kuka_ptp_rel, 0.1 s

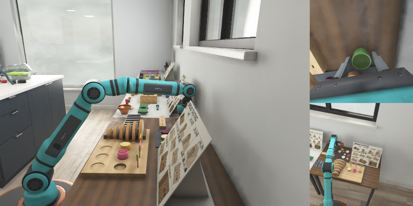R joints 7 30 66 0 84 100, 945 -103 28, 0 0 -100, 96 -28 0, 62. Base. Camera 318 -1196 520, 34 90 -27, 94 -35 1

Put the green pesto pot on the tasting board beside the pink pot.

PTP_REL {A1 0.08, A2 -0.01, A3 -0.01, A4 0.27, A5 0.02, A6 -0.11}
GRIP(45.0)
